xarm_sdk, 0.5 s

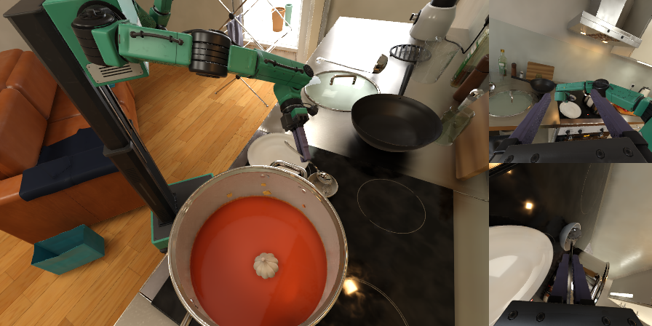R 503 -446 70, -9 -90 -43, 24 -44 86, 7. L 334 68 427, 47 -87 -13, -79 -48 37, 80. Camera 248 -823 575, 13 63 -77, 96 -28 -7
right.set_servo_cartesian([503.1, -446.1, 69.8, 116.6, 14.8, 1.4])
right.set_gripper_position(72)
left.set_servo_cartesian([333.6, 68.3, 426.7, 109.4, -67.2, 10.5])
left.set_gripper_position(850)

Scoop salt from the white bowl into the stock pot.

right.set_servo_cartesian([482.7, -471.3, 80.1, 116.6, 14.7, 1.6])
right.set_gripper_position(3)
left.set_servo_cartesian([332.9, 68.0, 426.9, 109.3, -67.2, 10.5])
